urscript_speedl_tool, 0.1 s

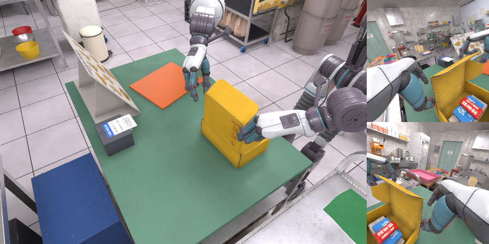R 55 538 656, 19 89 -40, -59 -22 -78, 29, tips 21 24 153, 22 92 155, 9 54 93. L 197 539 451, -30 90 32, 94 22 27, 29, tips 21 -24 153, 22 -92 154, 8 -54 93. Base. Camera 731, -1 72 69, 100 1 0

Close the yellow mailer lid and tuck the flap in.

speedl(in_tool([0.067, -0.010, 0.030, -0.05, 0.00, -0.03]), a=5) # right
rq_move(192) # right
set_thumb([0.000, 0.000, 0.000]) # right
set_index([0.000, 0.000, 0.000]) # right
set_middle([0.000, 0.000, 0.000]) # right
speedl(in_tool([0.063, 0.011, 0.028, 0.07, 0.02, 0.03]), a=5) # left
rq_move(195) # left
set_thumb([0.000, 0.000, 0.000]) # left
set_index([0.000, 0.000, 0.000]) # left
set_middle([0.000, 0.000, 0.000]) # left
set_base([0.000, 0.000, 0.00])
